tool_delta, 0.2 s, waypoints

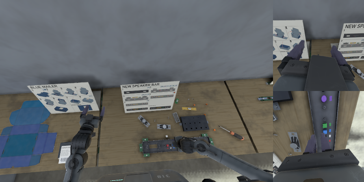R 308 881 -84, 0 100 0, 15 0 -99, 21. L -266 634 135, 0 46 89, 99 14 -8, 94. Base. Head -4 68. Camera 945, 0 93 38, 100 0 0

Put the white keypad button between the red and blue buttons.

R461454506500500486500 L500499500500498500500 B499500500
